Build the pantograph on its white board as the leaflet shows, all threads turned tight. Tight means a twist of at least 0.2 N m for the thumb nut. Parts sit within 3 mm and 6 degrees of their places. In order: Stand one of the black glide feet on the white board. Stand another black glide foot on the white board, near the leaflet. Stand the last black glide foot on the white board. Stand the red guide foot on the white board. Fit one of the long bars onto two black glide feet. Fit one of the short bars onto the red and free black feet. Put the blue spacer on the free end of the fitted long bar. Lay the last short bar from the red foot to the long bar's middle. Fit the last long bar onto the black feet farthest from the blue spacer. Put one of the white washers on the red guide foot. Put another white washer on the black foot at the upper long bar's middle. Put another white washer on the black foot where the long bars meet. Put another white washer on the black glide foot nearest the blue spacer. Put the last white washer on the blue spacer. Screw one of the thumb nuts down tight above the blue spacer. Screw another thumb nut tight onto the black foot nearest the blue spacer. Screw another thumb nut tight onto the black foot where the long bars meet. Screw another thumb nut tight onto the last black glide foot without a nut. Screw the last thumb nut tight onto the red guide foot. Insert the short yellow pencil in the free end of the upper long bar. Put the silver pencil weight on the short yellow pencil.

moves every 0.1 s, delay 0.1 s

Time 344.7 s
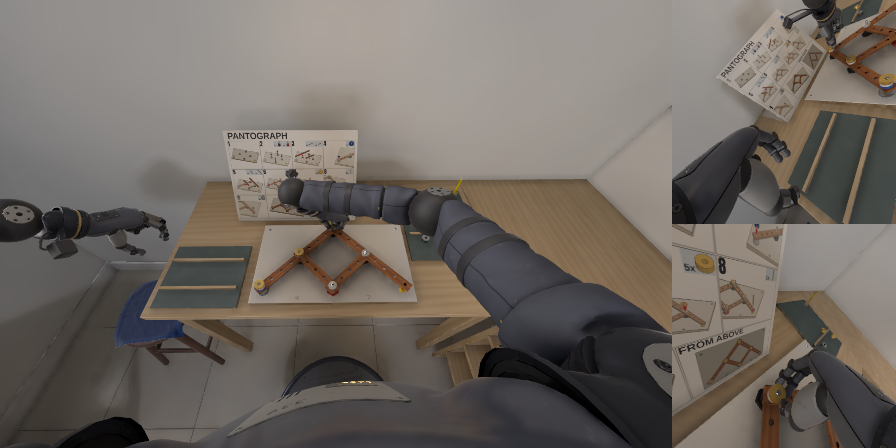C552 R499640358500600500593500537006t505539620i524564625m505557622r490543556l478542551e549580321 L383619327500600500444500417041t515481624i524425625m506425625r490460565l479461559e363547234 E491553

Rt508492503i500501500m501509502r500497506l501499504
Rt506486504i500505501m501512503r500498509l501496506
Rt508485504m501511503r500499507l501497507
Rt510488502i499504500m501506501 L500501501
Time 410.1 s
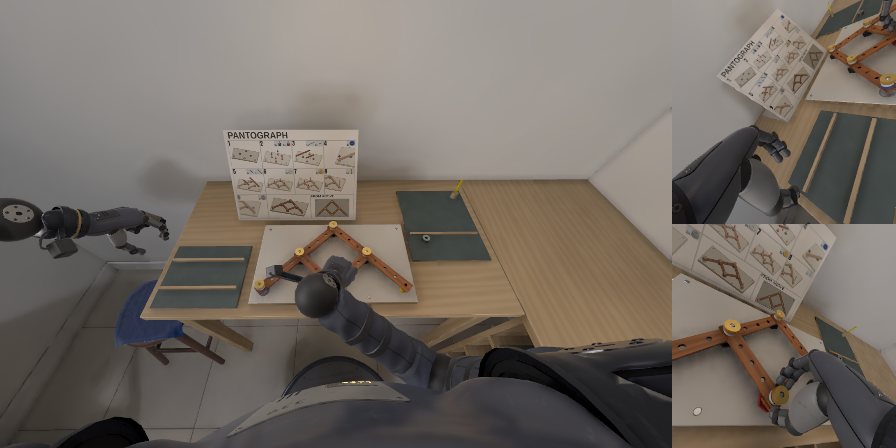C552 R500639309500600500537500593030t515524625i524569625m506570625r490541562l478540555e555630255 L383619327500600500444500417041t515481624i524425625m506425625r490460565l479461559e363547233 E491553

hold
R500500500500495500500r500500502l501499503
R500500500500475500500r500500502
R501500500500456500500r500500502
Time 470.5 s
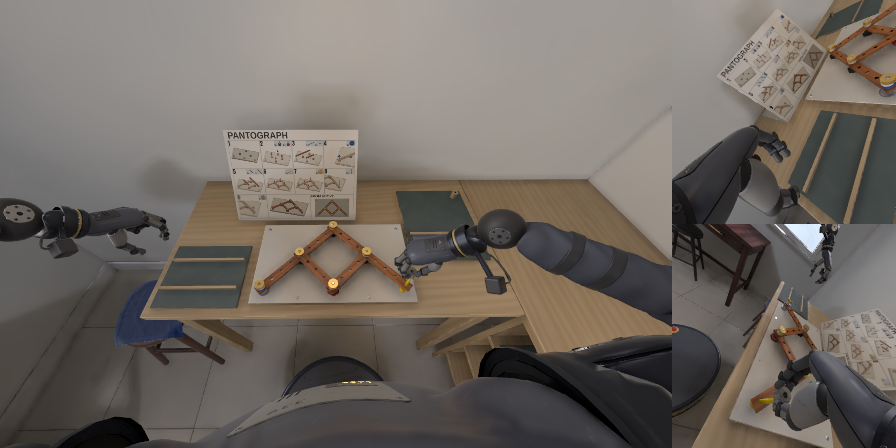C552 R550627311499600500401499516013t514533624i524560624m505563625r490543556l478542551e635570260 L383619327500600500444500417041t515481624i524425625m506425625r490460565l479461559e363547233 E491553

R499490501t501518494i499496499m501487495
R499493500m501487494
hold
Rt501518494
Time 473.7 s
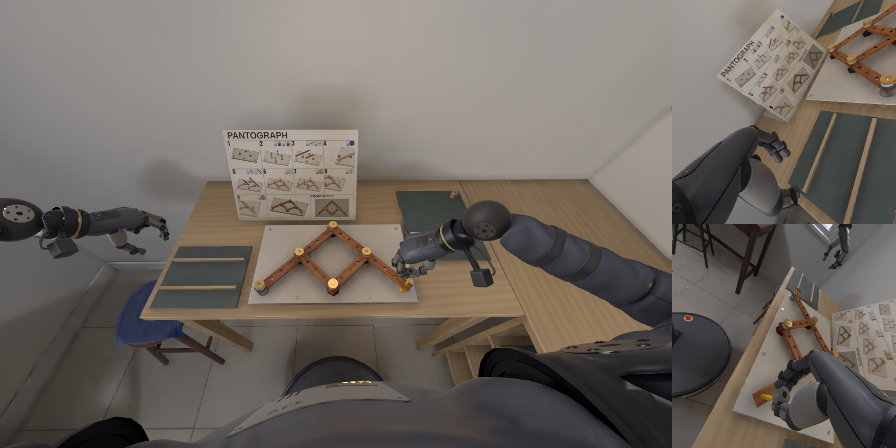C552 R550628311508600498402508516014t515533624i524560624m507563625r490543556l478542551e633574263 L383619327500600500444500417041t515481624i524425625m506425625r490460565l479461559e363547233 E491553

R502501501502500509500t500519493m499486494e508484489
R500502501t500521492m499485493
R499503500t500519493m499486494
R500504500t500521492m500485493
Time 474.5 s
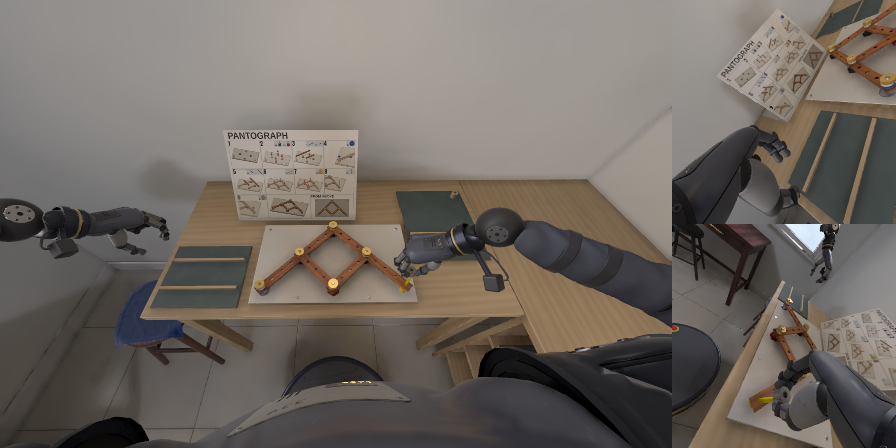C552 R550628312500600501401500516013t514533624i524560624m507563625r490543556l478542551e635571261 L383619327500600500444500417041t515481624i524425625m506425625r490460565l479461559e363547234 E491553

Ri498491497
R500497499
R500490499
R500486500t501523491i498492497m502483492
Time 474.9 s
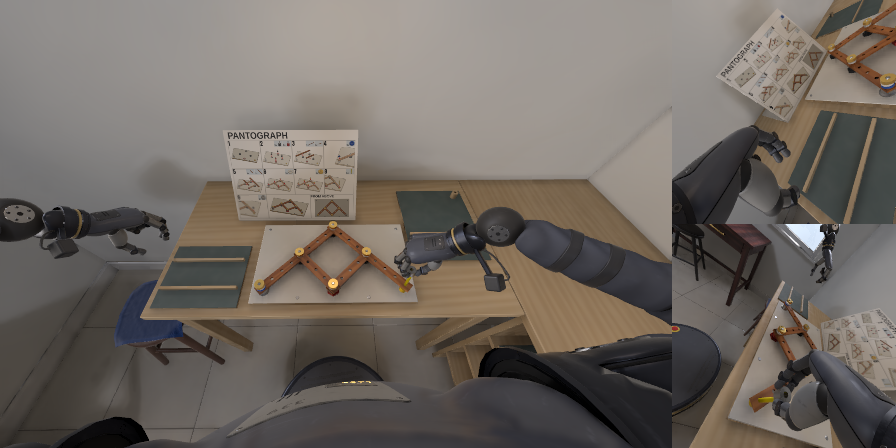C552 R550627311500600500401500516012t515534624i524560624m504563625r490543556l478542551e635569261 L383619327500600500444500417041t515481624i524425625m506425625r490460565l479461559e363547233 E491553

R500485500t500518494i499495499m502486494
R500488500t500518494
R500493500t500518494i499496498
R500496500t500518494i499496498m499487494
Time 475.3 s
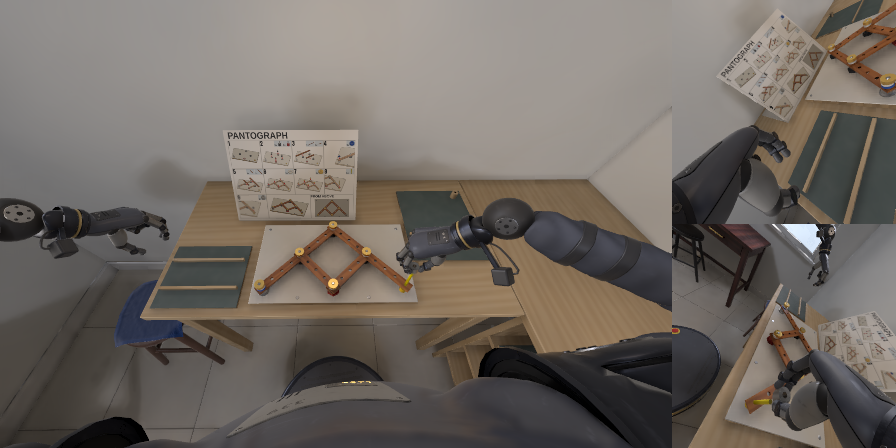C552 R550622312500600500401500516014t514532624i524560625m507563625r490543556l478542551e636566262 L383619327500600500444500417041t515481624i524425625m506425625r490460565l479461559e363547233 E491553

Rt500517495i499497499m499488495
Rt500518494
Rt501519493i499496498m499487494
hold
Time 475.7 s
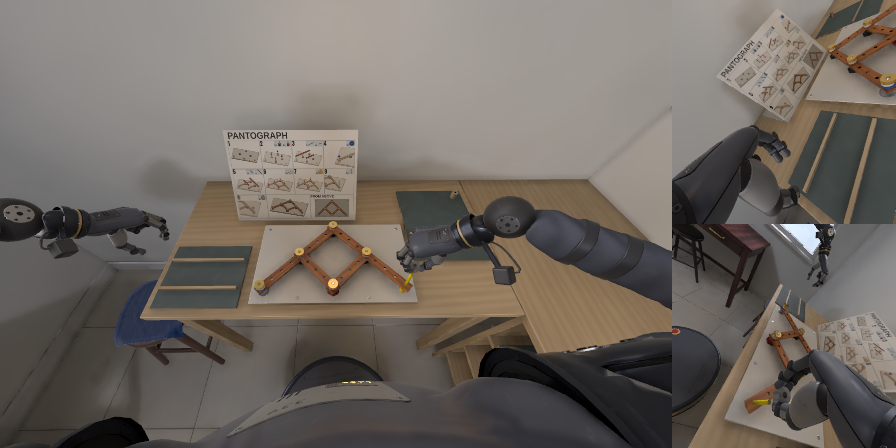C552 R550621312500600500401500516014t515532624i524560625m506563625r490543556l478542551e636566262 L383619327500600500445500417041t515481624i524425625m506425625r490460565l479461559e363547233 E491553

hold
hold
R501501501497501503500t500519493i499494499m500486494
R502502502494501506500
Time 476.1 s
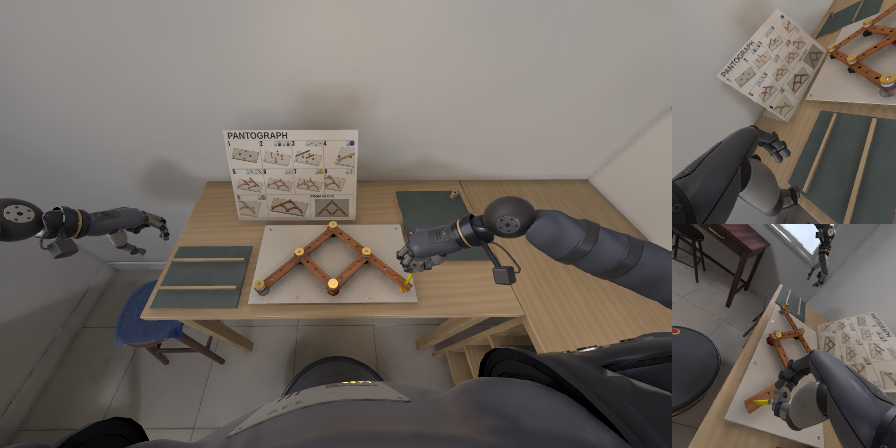C552 R550621312498600498401499516014t515533624i524561624m505563625r490543556l478542551e636566261 L383619327500600500445500417041t515481624i524425625m506425625r490460565l479461559e363547233 E491553

R504503503491501507500
R504504503489501509500
R504504504488501510500
R504505504488501510500
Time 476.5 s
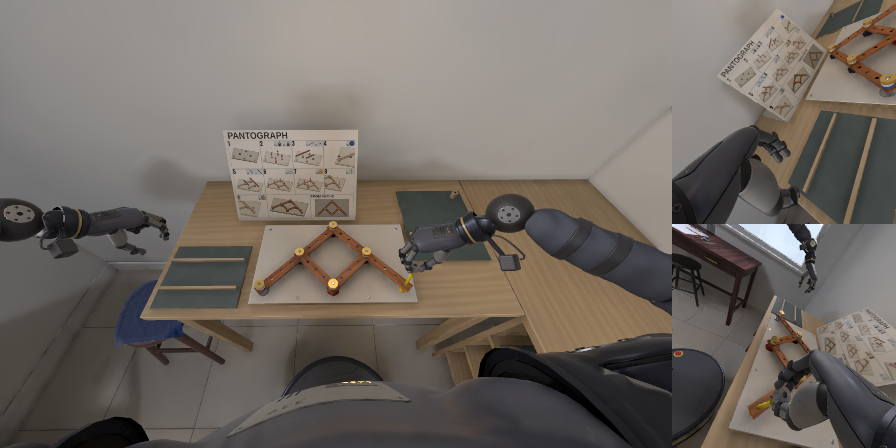C552 R551623313485597483402488519014t515533624i524560625m505563625r490543556l478542551e635571261 L383619327500600500444500417041t515481624i524425625m506425625r490460565l479461559e363547233 E491553

R504505503489501509500
R504505503489501509500
R504506503488501509500
R503506503489501508500
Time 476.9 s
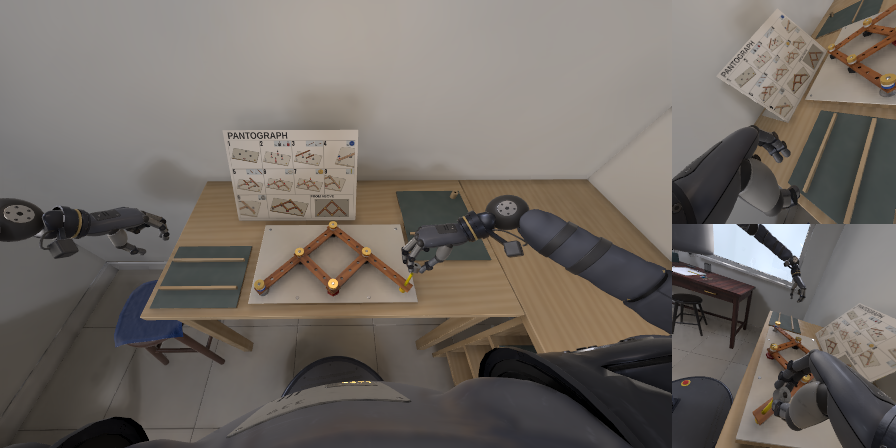C552 R552625313471589466405478523014t515533624i524560625m505563625r490543556l478542551e632579261 L383619327500600500444500417041t515481624i524425625m506425625r490460565l479461559e363547233 E491553

R502505503491501506500
R502505502493501505500
R501505500496500503500
R501504499498500501500
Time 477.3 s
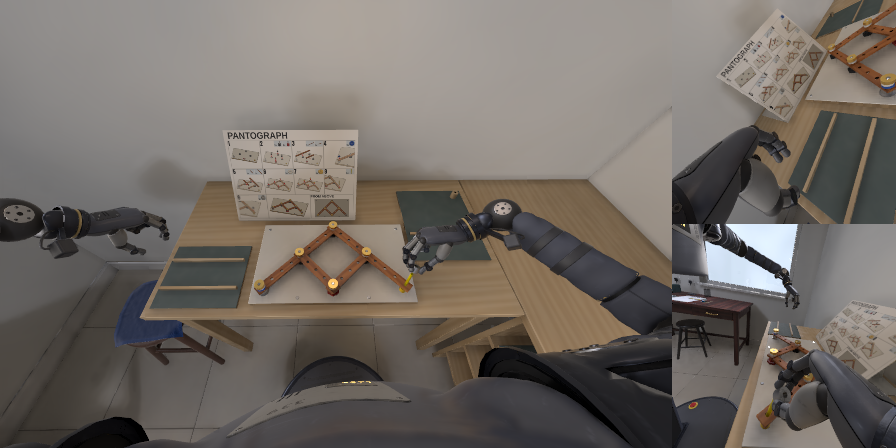C552 R553627314464583457407473527014t515533624i524560625m505563625r490543556l478542551e629584262 L383619327500600500445500417041t515481624i524425625m506425625r490460565l479461559e363547233 E491553

R500503500
R500503500
R499501499
R499500498
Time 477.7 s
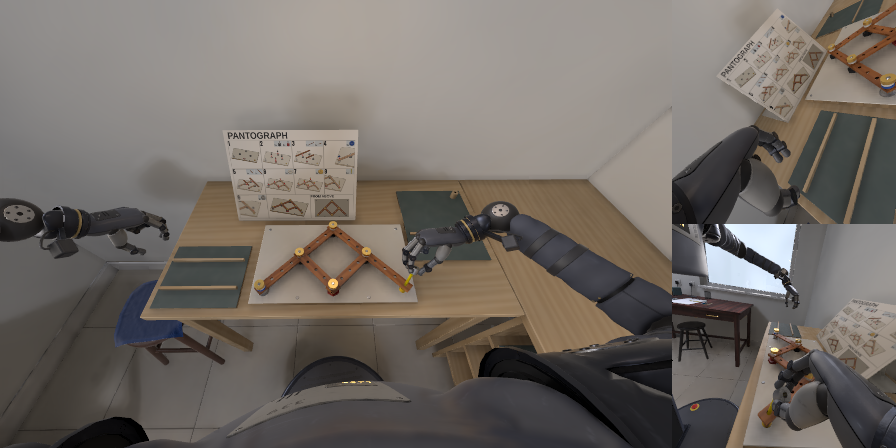C552 R553628314464582456408473527014t515533624i524560625m505563625r490543556l478542551e629585262 L383619327500600500445500417041t515481624i524425625m506425625r490460565l479461559e363547233 E491553

R499499497
R499499497
R498499497
R498499498501500500500
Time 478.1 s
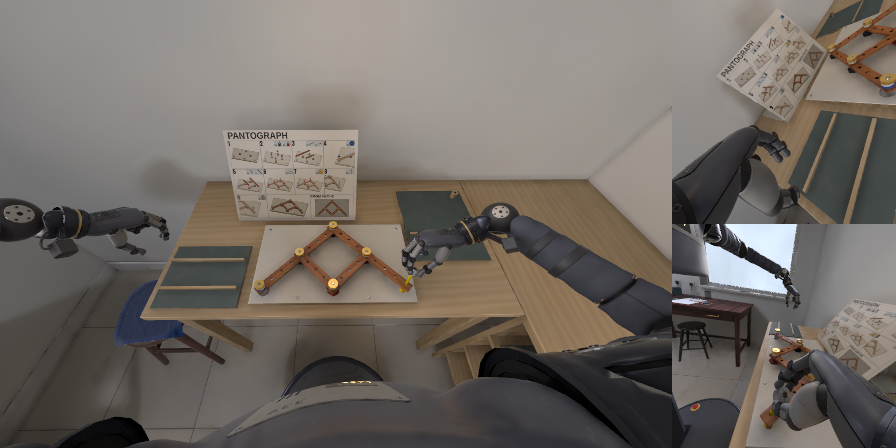C552 R552628312464582456407474527014t515533624i524560625m505563625r490543556l478542551e629584261 L383619327500600500445500417041t515481624i524425625m506425625r490460565l479461559e363547233 E491553

R498499498505500497500
R498499497510500494500
R498499496512499493500
R498499496512499493500
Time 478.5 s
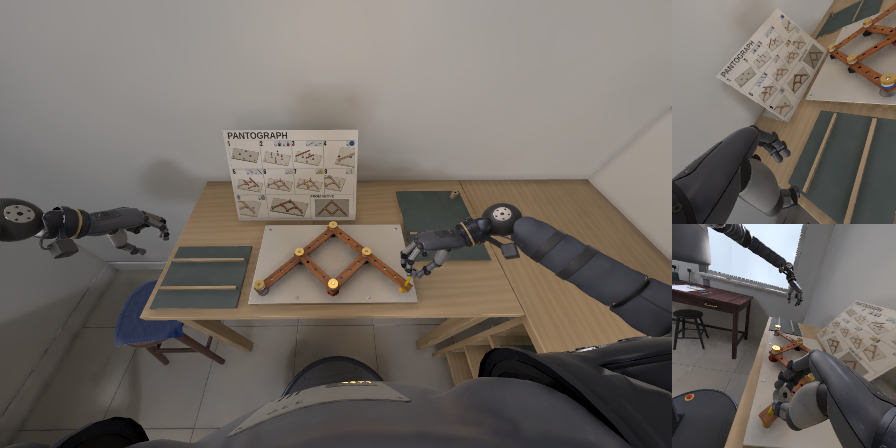C552 R552628311470590467406477524014t515533624i524560625m505563625r490543556l478542551e632580260 L383619327500600500444500417041t515481624i524425625m506425625r490460565l479461559e363547233 E491553

R499499497512500493500t499518494i498494498
R499500497512500493500
R498500497512500493500
R498500497511499493500
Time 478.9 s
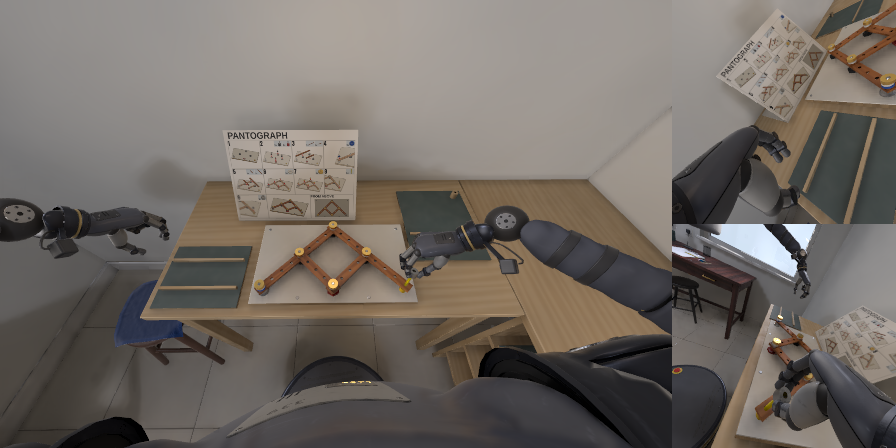C552 R551628311481597484403484520014t514532624i523560625m505563625r490543556l478542551e635571258 L383619327500600500444500417041t515481624i524425625m506425625r490460565l479461559e363547233 E491553

R498500496511499493500
R498500497511500493500
R498501498507500496500
R499502499
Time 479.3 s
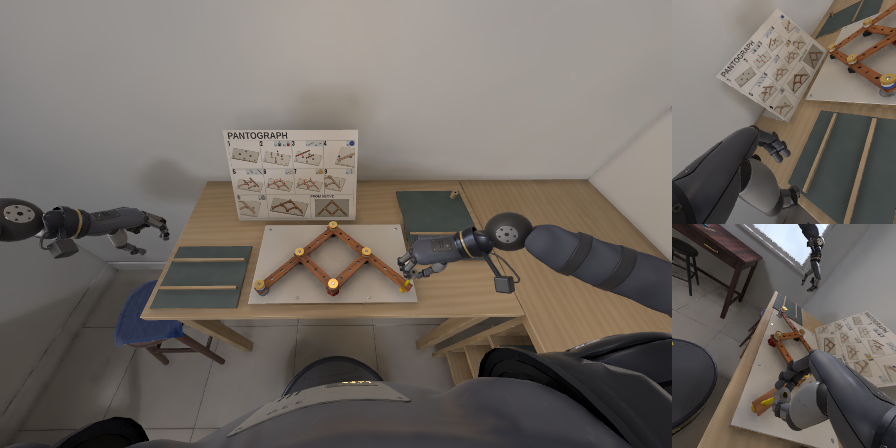C552 R551629310490599499402490517014t514532624i523560625m505563625r490543556l478542551e637565258 L383619327500600500444500417041t515481624i524425625m506425625r490460565l479461559e363547234 E491553

R500503500
R501503500500500500500
hold
hold
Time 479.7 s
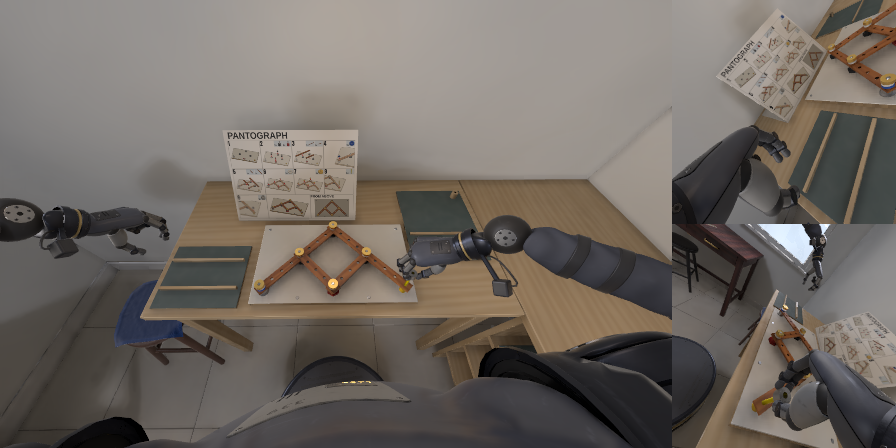C552 R551630310490599499402490517014t514532624i523560625m505563625r490543556l478542551e637565258 L383619327500600500444500417041t515481624i524425625m506425625r490460565l479461559e363547233 E491553

hold
R499503499502500499500
R498506498503500499500
R498508497503500499500
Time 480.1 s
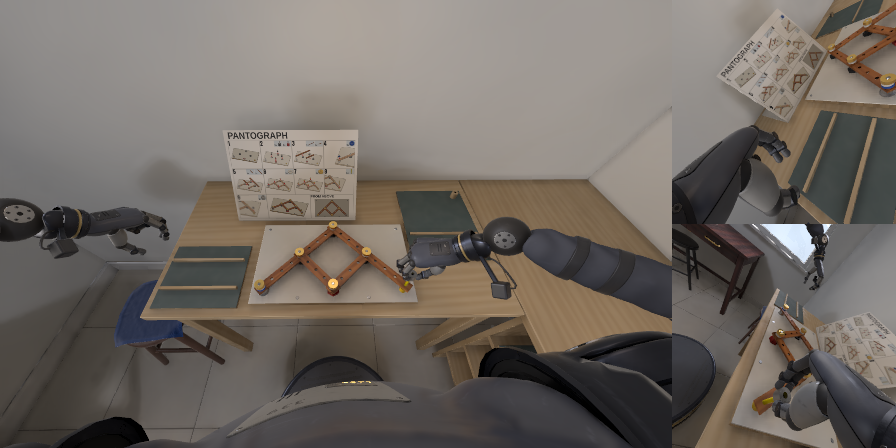C552 R550631310491600501402491517014t514532624i523560625m505563625r490543556l478542551e637566258 L383619327500600500445500417041t515481624i524425625m506425625r490460565l479461559e363547233 E491553

R499510497504500498500
R499512497504500498500
R498513498503500498500
R498513498502500498500
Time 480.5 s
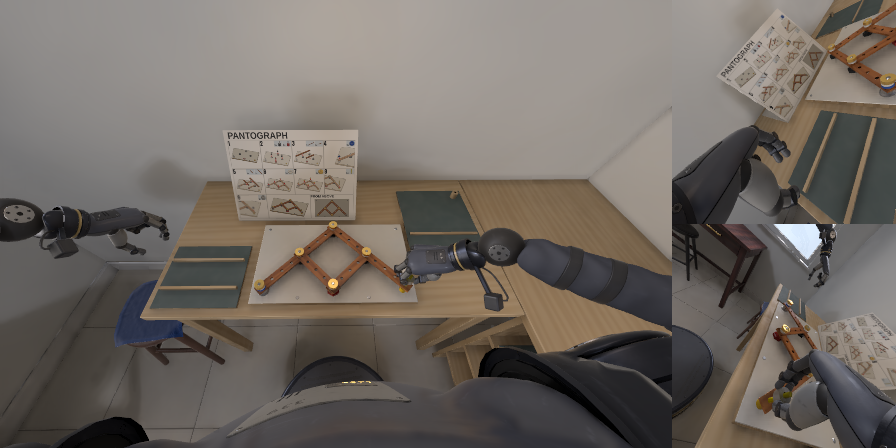C552 R550636309494600506402493516014t514532624i523560625m505563625r490543556l478542551e636569256 L383619327500600500445500417041t515481624i524425625m506425625r490460565l479461559e363547233 E491553

R499512499502499499500
R500510499
R500507499501500500500
hold
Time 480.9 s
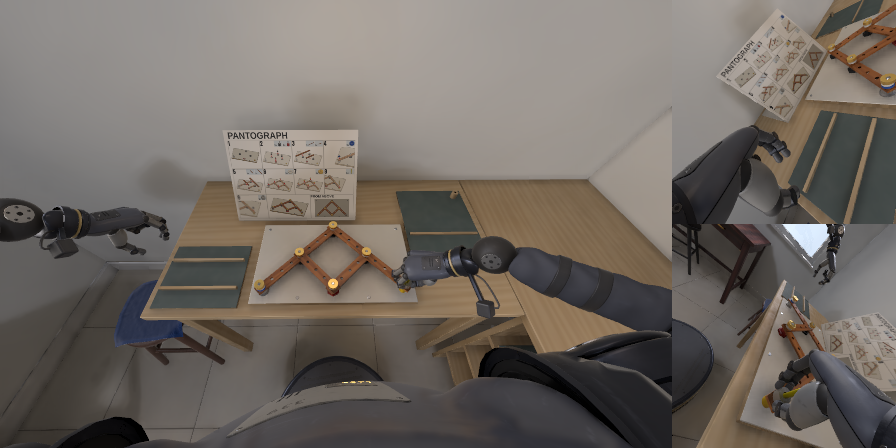C552 R550641308494599509401493515014t514532624i523560625m505563625r490543556l478542551e635572255 L383619327500600500445500417041t515481624i524425625m506425625r490460565l479461559e363547233 E491553

hold
hold
Rt500509497i500497499m501493497
Rt500501500i500499500m500499500
Rt500499500i500502500m500501500
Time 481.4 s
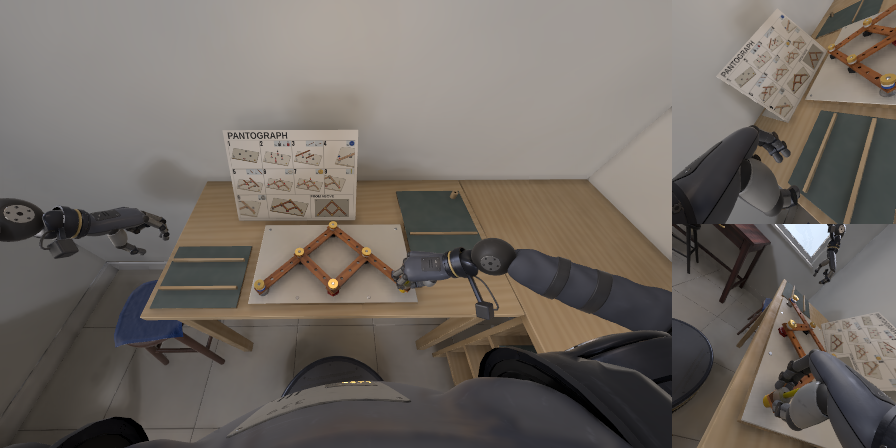C552 R550641308494599509401493515015t514532624i523560625m506563625r490543556l478542551e635572255 L383619327500600500445500417041t515481624i524425625m506425625r490460565l479461559e363547233 E491553

Rt500498500i500503500m499503500
Rt500497500i500505500m500504500
Rt500492500i500508501m500507500r500499502l500499501
Rt501493500m501505500r500500504l501497503
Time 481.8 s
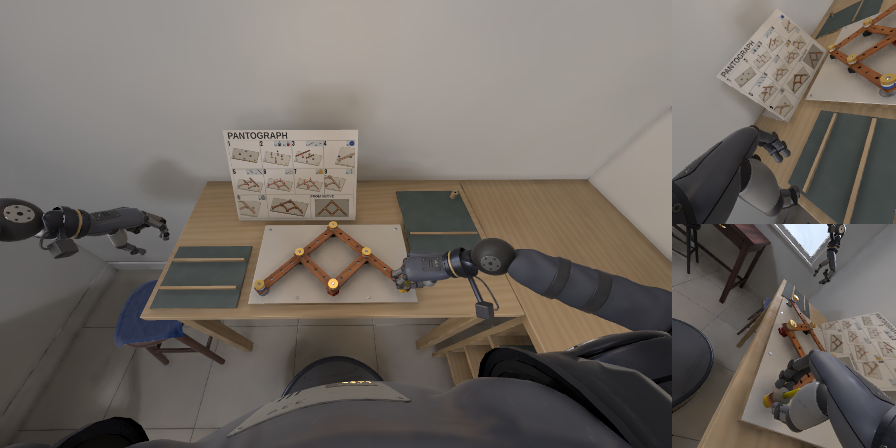C552 R550641308494599509401493515022t513528624i523564625m505567625r490543556l478542551e635572255 L383619327500600500444500417041t515481624i524425625m506425625r490460565l479461559e363547233 E491553

Ri500505501r500499504l501498506
Rt501499500r500497504l500499504
Rr500497504l500500502
Rr500499504l500500502
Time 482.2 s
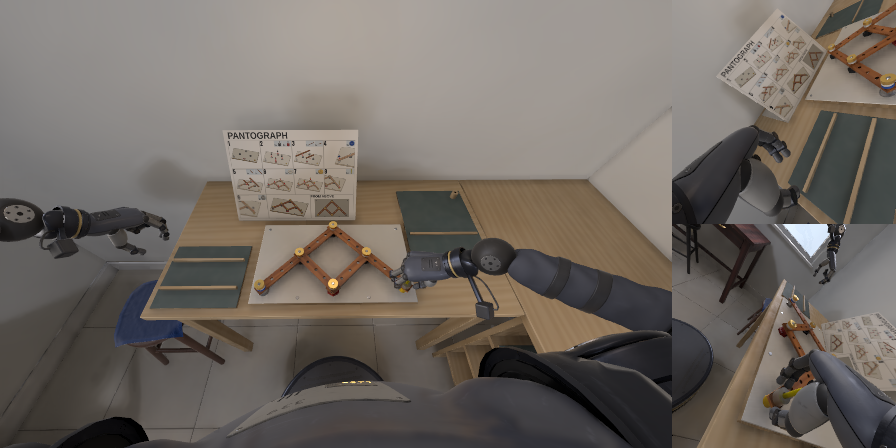C552 R550641308494599509401493515033t514523624i523570626m506571625r490541561l478540556e635572255 L383619327500600500444500417041t515481624i524425625m506425625r490460565l479461559e363547233 E491553

Rr500500504
Ri500501500r500500502
Rr500500502l500500502
hold
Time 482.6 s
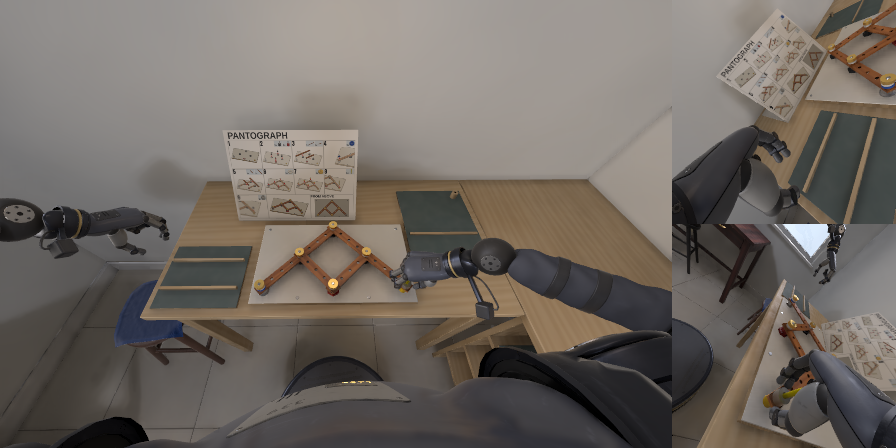C552 R550641308494599509401493515033t514523624i523571626m506571625r490540565l478540558e635572255 L383619327500600500444500417041t515481624i524425625m506425625r490460565l479461559e363547233 E491553

R500496500
R500489500
R499478501t501498500i500502500m500502500l501499501
R498465502500501500500
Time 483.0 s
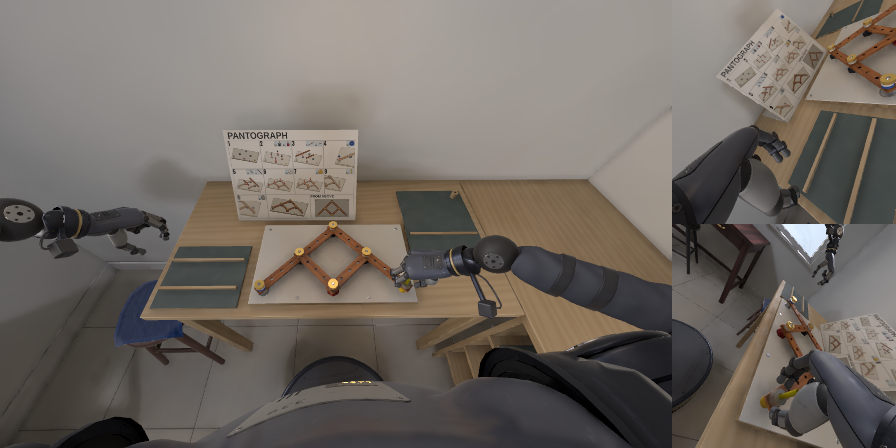C552 R549636309494599509401493515033t515523624i523571626m506571625r490540566l478540559e636568257 L383619327500600500444500417041t515481624i524425625m506425625r490460565l479461559e363547233 E491553

R492462508499503499500
R481470518498505499500e486546508
R473481528497508499500e472573519
R468496535496510499500e461568534
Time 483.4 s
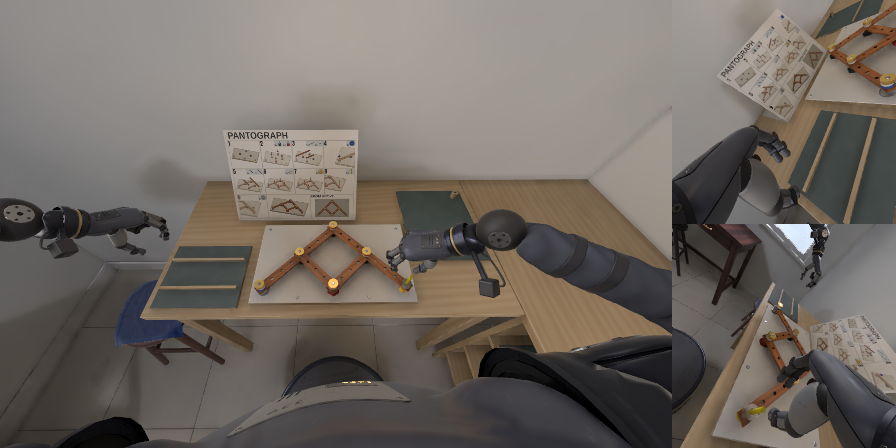C552 R542622316496600506403495523037t515521625i523573626m506573625r490540566l479539560e631581263 L383619327500600500444500417041t515481624i524425625m506425625r490460565l479461559e363547234 E491553

R464509538496510499500
R462515536497509498500
R468517530497508498500 L499500499
R480517519499506499500
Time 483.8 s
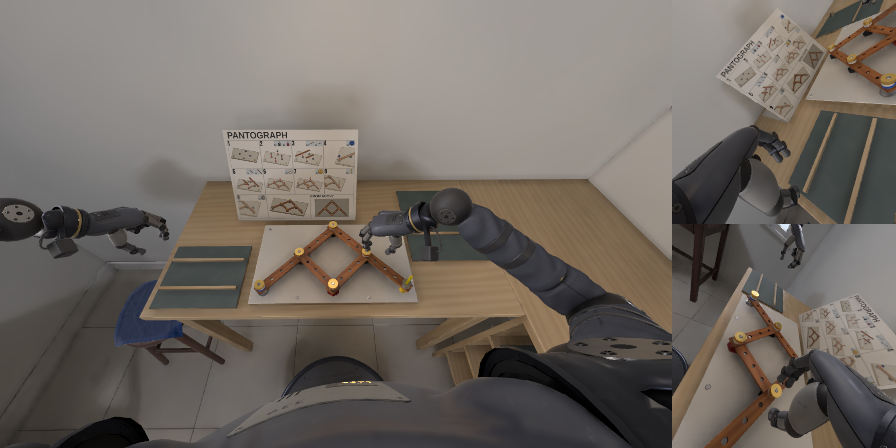C552 R527628331499600500407499537037t515521625i523573626m506573625r490540566l479539560e612600278 L383619327500600500445500417041t515481624i524425625m506425625r490460565l479461559e364547233 E491553

R492515510500504500500 L501499500
R499511503
R500507500
R500504500
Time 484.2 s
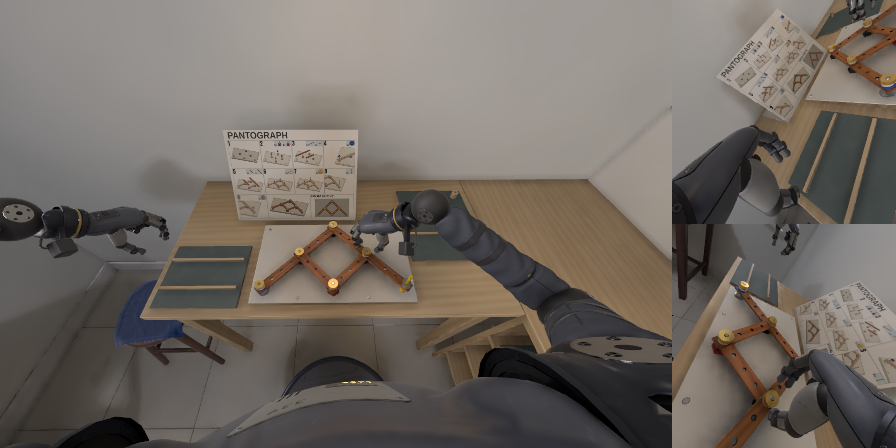C552 R524633334499600500408500540037t515521625i523573626m506573625r490540566l479539560e608603279 L383619327500600500445500417041t515481624i524425625m506425625r490460565l479461559e363547233 E491553

hold
hold
hold
hold
hold
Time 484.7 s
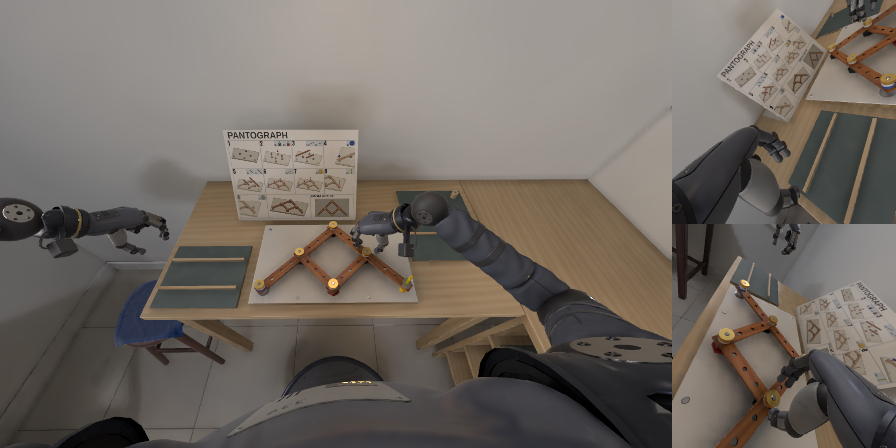C552 R525633334499600500408499540037t515521625i523573626m506573625r490540566l479539560e609603279 L383619327500600500445500417041t515481624i524425625m506425625r490460565l479461559e363547233 E491553

hold
R500504499
R500509499
R500511500
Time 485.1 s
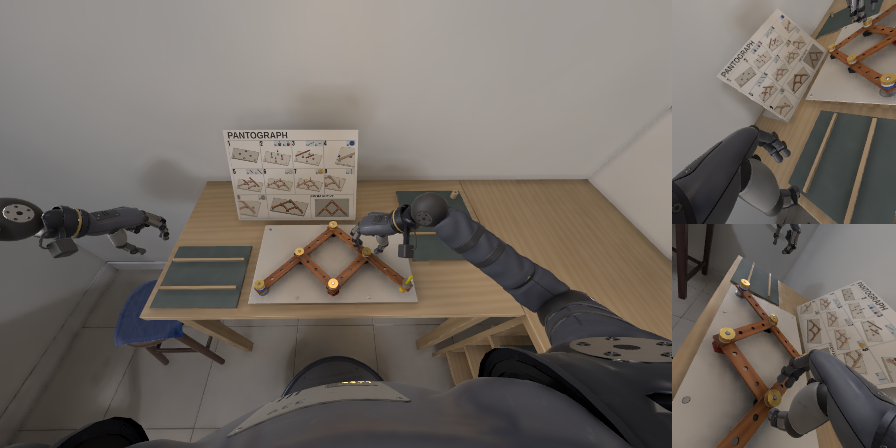C552 R525635333499600500408499540037t515521625i523573626m506573625r490540566l479539560e609603278 L383619327500600500444500417041t515481624i524425625m506425625r490460565l479461559e363547233 E491553

R500512500500499499500
R500510500
R500506500
R500503500
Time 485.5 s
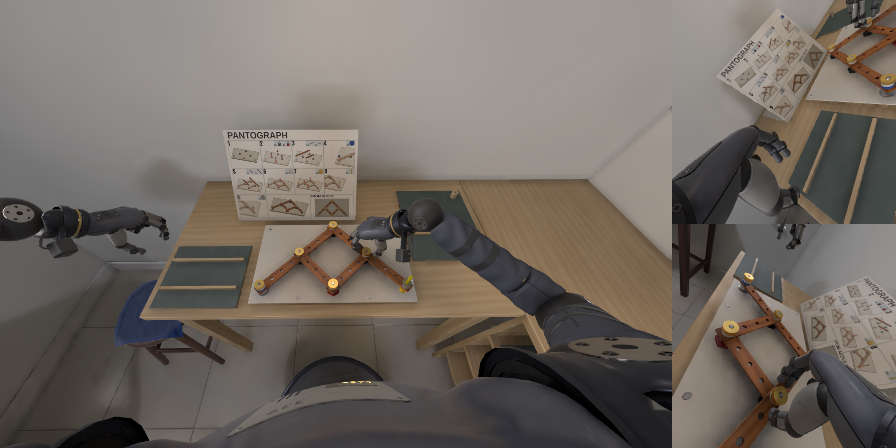C552 R525639334500600500408500539037t515521625i523573626m506573625r490540566l479539560e608604277 L383619327500600500444500417041t515481624i524425625m506425625r490460565l479461559e363547233 E491553

hold
hold
Rt500505500i500494500m500495500
Rt500506500i500493500
Ri500493500m500495500
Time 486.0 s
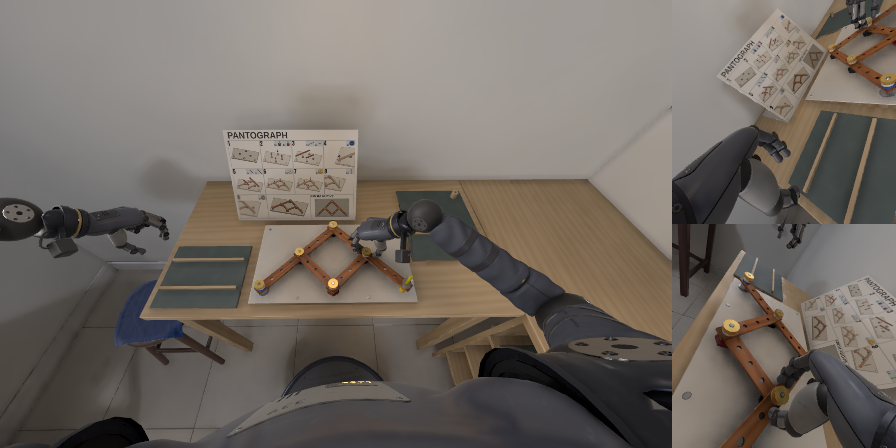C552 R524640334500600500408500539029t515524625i523568626m506569626r490540566l479539560e608604277 L383619327500600500445500417041t515481624i524425625m506425625r490460565l479461559e363547233 E491553

Rt500505500i500493500m500495500
Rt500504500i500493500m500495500
Rt500504500i500493499m500495500
R501500500t500501500i500496499m500499500
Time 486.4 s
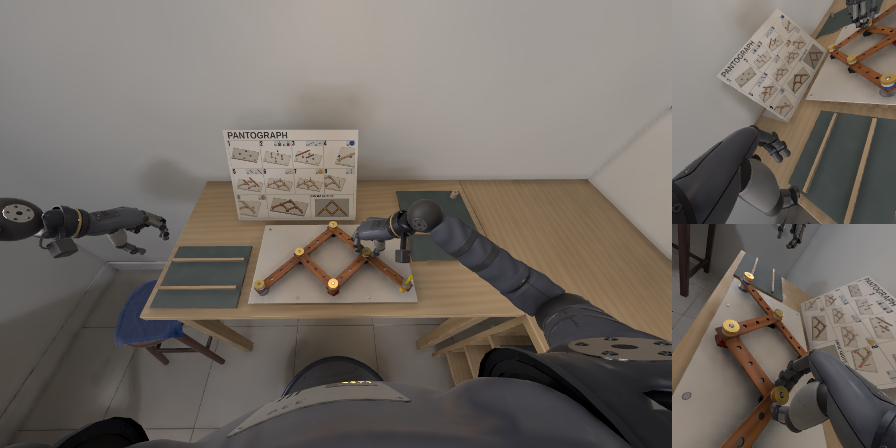C552 R524640334500600500408500539021t515528625i524563626m506565626r490540566l479539560e608604277 L383619327500600500445500417041t515481624i524425625m506425625r490460565l479461559e364547233 E491553

Rt501513496i499491497m500494497r500500498l500500499
Rt502526490i498486494m500489494r500500497l500500497
Rt503533485i497481492m499484492l501500497
R501500500500502500500t502531487r500500497
R500499500500513500500t502531487i496480493m499484493r500500497l501501497
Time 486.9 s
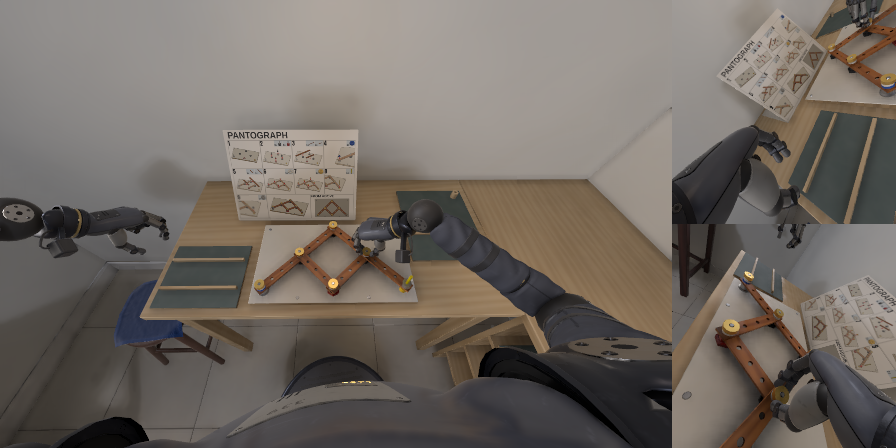C552 R525640333500600500409500541016t517532624i525562626m505564625r490540563l479539557e608604277 L383619327500600500445500417041t515481624i524425625m506425625r490460565l479461559e363547233 E491553

R500499500500524500500
R501499500501528500500i496482493r500500497l500500498
R501499501501529500500r500500497l500500498e485519484
R502500501500530500500
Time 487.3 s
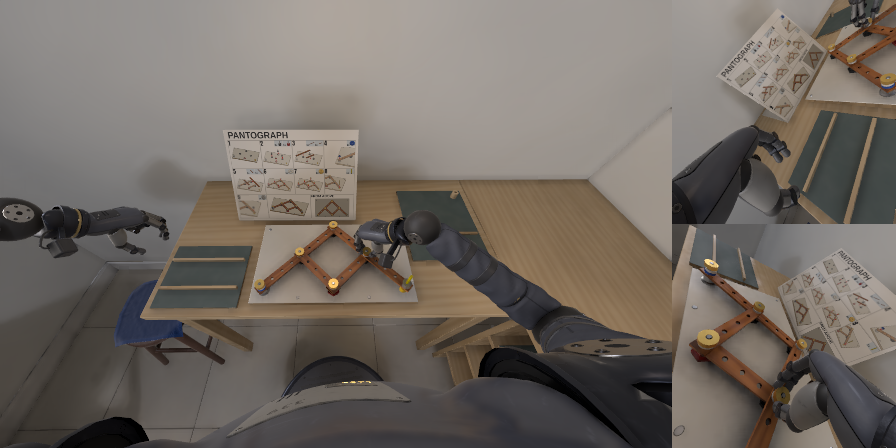C552 R524640333500600500431500572015t511531624i525558625m506565625r490540559l479540554e605611271 L383619327500600500444500417041t515481624i524425625m506425625r490460565l479461559e364547234 E491553

R502499502500530500500t509531486i496486494m500481491r500501498l500501498 L501500500
R502499501500530499500
R502499501500528499500t510523492i497489496m500485494
R502499501500518499500t505508498i499496499m499494498
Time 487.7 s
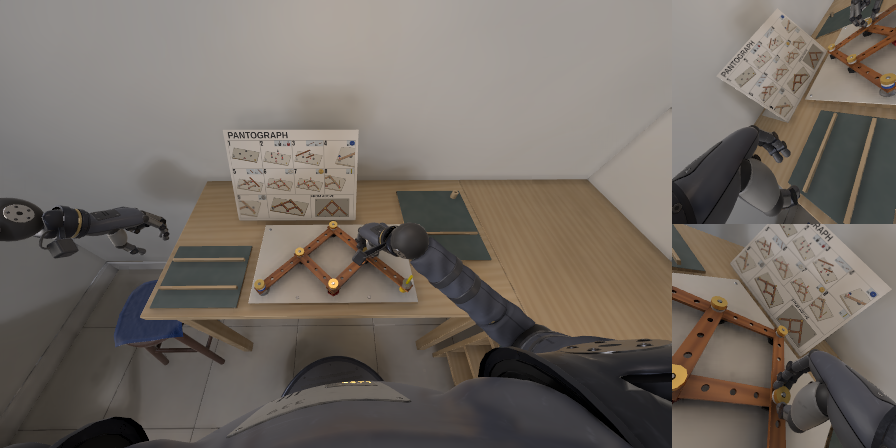C552 R524640333499600500468500595014t506533623i525558625m508566626r491541558l479540552e594619266 L383619327500600500444500417041t515481624i524425625m506425625r490460565l479461559e364547233 E491553

Rt503498501i500501500m499500500r500499501l500499501
Rt504497500i500504500m499501499
Rt503496501i500504500m499502500
Rt502496500i500504500m499503500
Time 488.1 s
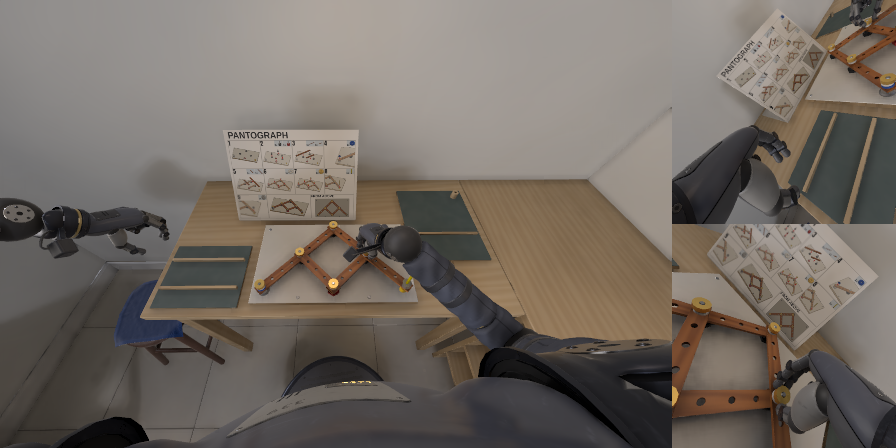C552 R524640333500600500473500596021t508529623i527562625m507569626r491540559l478540553e592620266 L383619327500600500444500417041t515481624i524425625m506425625r490460565l479461559e364547233 E491553

Rt504494501i499508500m499505500r500500503l500500503
Rt505495501i498508500m500502500
Rt505497501i497506500m500499500
R499500500i498501500r500500502l500500502 L499500499
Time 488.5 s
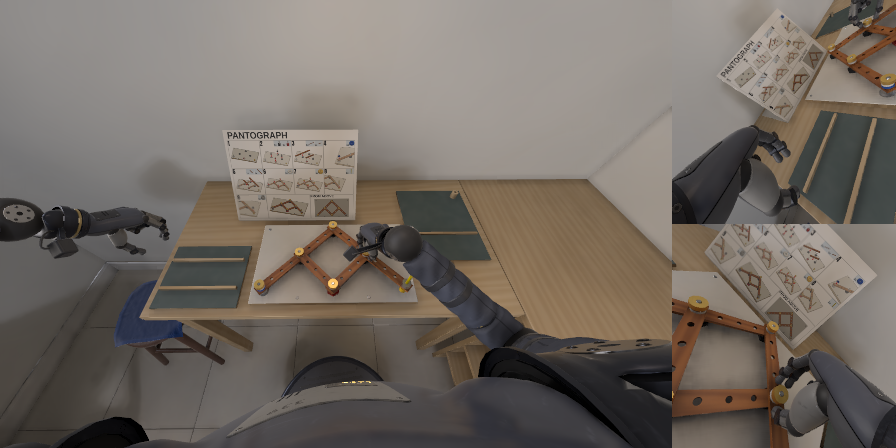C552 R524640333500600500474500596032t513524624i525571625m506572626r491540561l478539556e592620266 L383619327500600500445500417041t515481624i524425625m506425625r490460565l479461559e363547233 E491553

Rr500500502
Rl500500502
Rr500500502
Rl501500502
Rr499501503
R500499500r499500502
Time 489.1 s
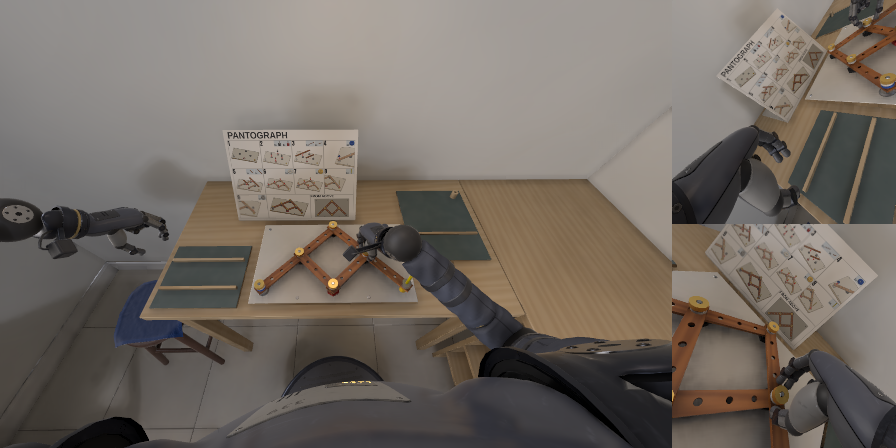C552 R524640334500600500474500596031t514524624i524570625m506570626r490540565l479539559e592620266 L383619327500600500445500417041t515481624i524425625m506425625r490460565l479461559e363547233 E491553

R499493501r500500501
R498487502500498500500t501497500i500503500m500502500 L501499501
R493486507500492500500
R488487513500486500500
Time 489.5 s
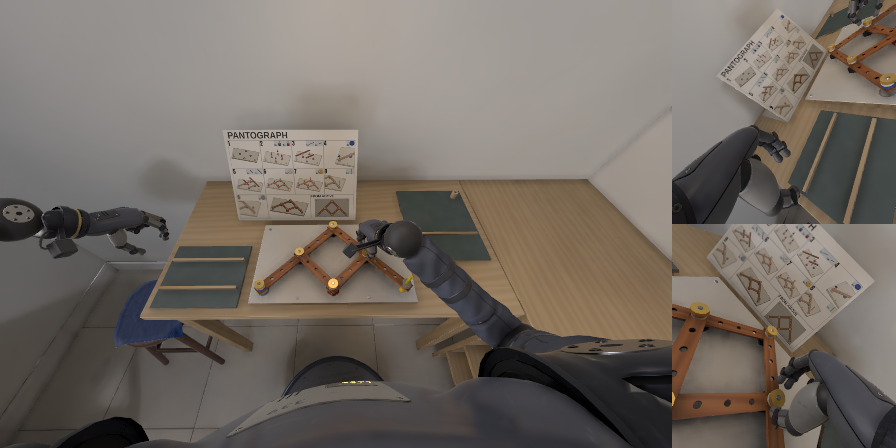C552 R523635335500600500468500595035t515522625i524572625m506571626r490540566l479539559e591619270 L383619327500600500445500417041t515481624i524425625m506425625r490460565l479461559e363547234 E491553

R485491516500484500500
R483494517500483500500
R483496517500482500500
R483497517500482501500
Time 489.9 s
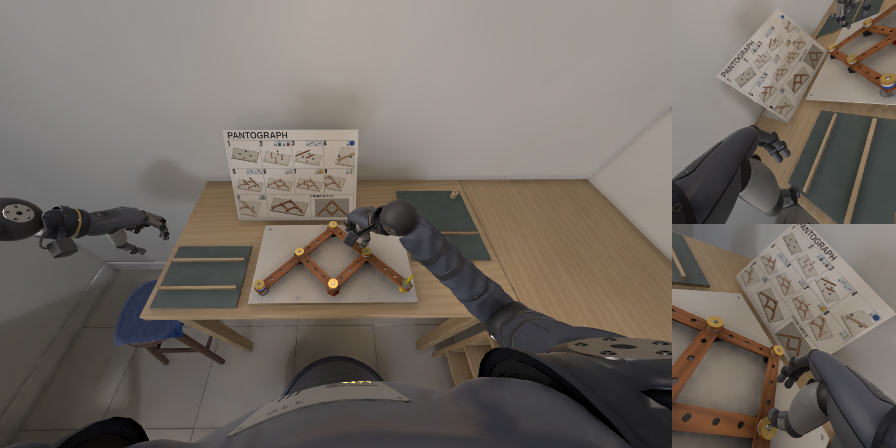C552 R515632342501600500445501583036t515521625i524573625m506572626r491540566l479539559e589615280 L383619327500600500444500417041t515481624i524425625m506425625r490460565l479461559e363547233 E491553

R483498517500482501500
R483499517500482500500
R483499517500482500500
R483499517500482501500
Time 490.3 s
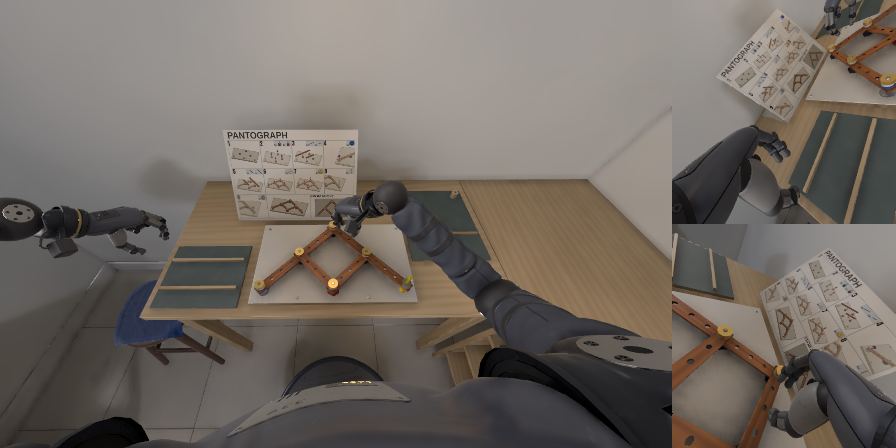C552 R508632350501600499424501565036t515521625i524573625m506572626r491540566l479539559e585611290 L383619327500600500445500417041t515481624i524425625m506425625r490460565l479461559e363547233 E491553

R484499517501482501500
R485500516501483501500
R488501512500487500500
R492502508500492500500
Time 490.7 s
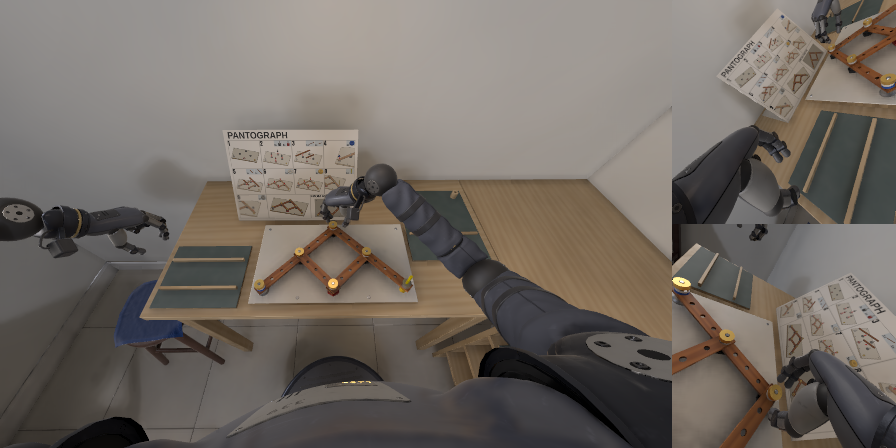C552 R501632357500600500410500544036t515521625i524573625m506572626r491540566l479539559e580607298 L383619327500600500445500417041t515481624i524425625m506425625r490460565l479461559e363547233 E491553

R495504504500495500500
R498504502
hold
R500501500
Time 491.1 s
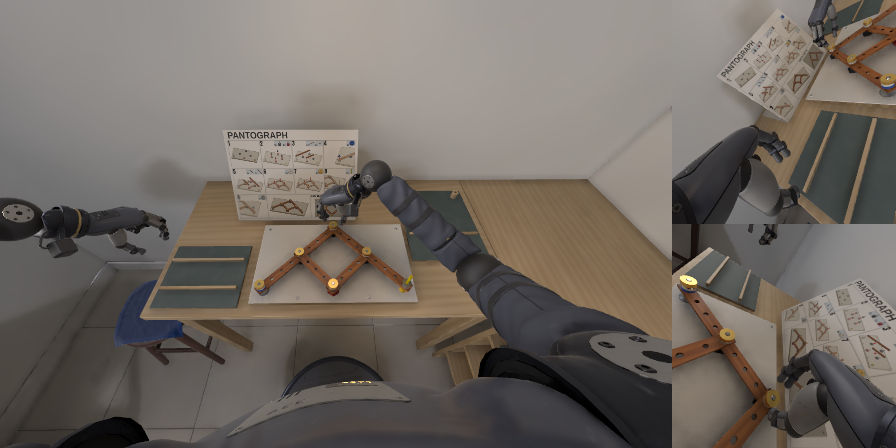C552 R500633358500600500408500540036t515521625i524573625m506572626r491540566l479539559e578607299 L383619327500600500445500417041t515481624i524425625m506425625r490460565l479461559e363547233 E491553

R500501500
hold
hold
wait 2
R501504500
